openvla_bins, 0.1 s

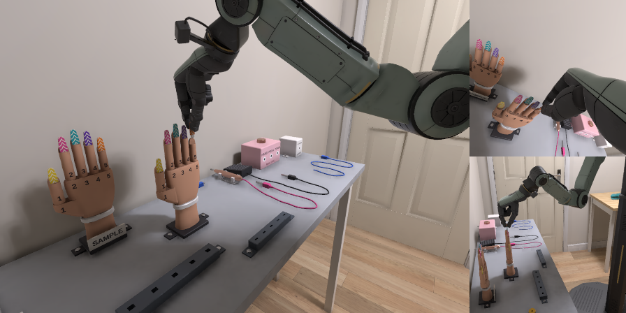R -94 -76 527, -7 90 42, -61 -37 70, 0, tips 19 49 149, 22 65 150, 8 54 76, -13 51 68. Base. Camera 349, -2 -95 -32

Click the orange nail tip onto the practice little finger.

128 130 128 128 128 128 0 128 128 128 128 128 128 128 128 128 128 128 128 128 128 128
